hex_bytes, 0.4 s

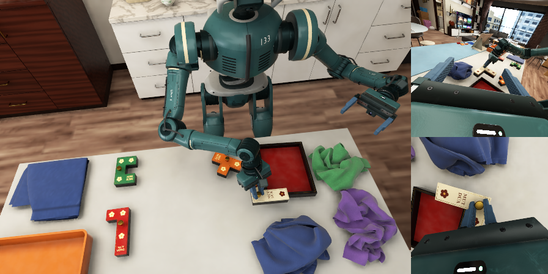R 131 908 389, 20 93 -31, -84 0 -53, 18. L 464 706 550, -78 7 -63, -63 2 78, 110. Base. Camera 1785, -5 81 58, 100 6 0

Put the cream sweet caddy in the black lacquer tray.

79A49377F7EE80A859EB9800800800800800800000800800800
